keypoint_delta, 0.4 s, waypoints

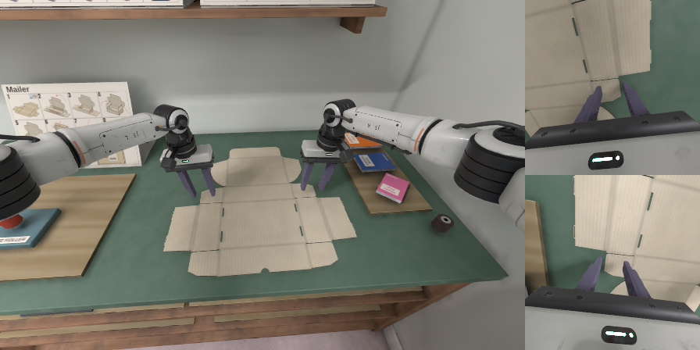R 164 502 469, -9 100 0, -99 -9 -8, 50. L -189 502 442, 9 100 1, -99 9 -7, 50. Base. Camera 539, 0 69 72, 100 0 0

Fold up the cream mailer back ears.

R496527499499500498499499498 L504526500500500500500500500 B500500500
